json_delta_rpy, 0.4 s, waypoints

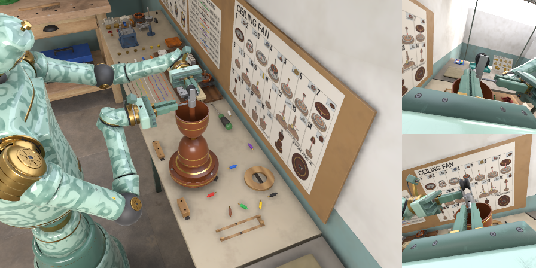R 492 -2 372, 100 -2 1, -2 -100 -1, 10. L 582 29 385, -1 -100 1, -100 1 0, 2. Base. Camera 250 -867 1103, 26 67 -70, 93 -37 -1

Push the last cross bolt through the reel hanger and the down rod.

{"right": {"position": {"x": -0.8, "y": 0.2, "z": -0.5}, "rotation": {"roll": 0.2, "pitch": 0.5, "yaw": -0.7}, "grip": 0.00}, "left": {"position": {"x": -1.1, "y": -29.7, "z": 2.0}, "rotation": {"roll": 0.1, "pitch": 0.0, "yaw": 0.3}, "grip": 0.00}, "base": {"forward": -0.1, "left": 0.0, "turn_left": 0.1}}
